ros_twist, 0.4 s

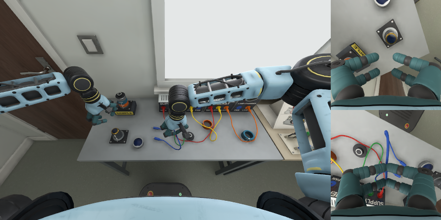R 369 -40 121, 0 1 -100, -40 92 0, 0, tips 18 -5 107, 19 7 108, -19 6 109, -19 -6 108. L 426 278 151, 0 -1 -100, -84 55 0, 23, tips 19 20 109, 19 -20 109, -19 -20 109, -19 19 109. Base. Head 0 52. Camera 129 1 592, 61 0 -79, 0 -100 0

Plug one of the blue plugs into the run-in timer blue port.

right_twist: {linear: {x: -0.047, y: -0.105, z: -0.118}, angular: {x: 0.01, y: 0.00, z: -0.11}}
right_gripper: {position: 0.000}
right_thumb: {thumb_x: 0.000, thumb_y: 0.000, thumb_z: 0.000}
right_index: {index_x: 0.000, index_y: 0.000, index_z: 0.000}
right_middle: {middle_x: 0.000, middle_y: 0.000, middle_z: 0.000}
right_ring: {ring_x: 0.000, ring_y: 0.000, ring_z: 0.000}
left_twist: {linear: {x: 0.000, y: 0.000, z: 0.000}, angular: {x: 0.00, y: 0.00, z: 0.00}}
left_gripper: {position: 0.023}
left_thumb: {thumb_x: 0.000, thumb_y: 0.000, thumb_z: 0.000}
left_index: {index_x: 0.000, index_y: 0.000, index_z: 0.000}
left_middle: {middle_x: 0.000, middle_y: 0.000, middle_z: 0.000}
left_ring: {ring_x: 0.000, ring_y: 0.000, ring_z: 0.000}
cmd_vel: {linear: {x: 0.000, y: 0.000}, angular: {z: 0.000}}
head: {pan: 0.00, tilt: 0.00}
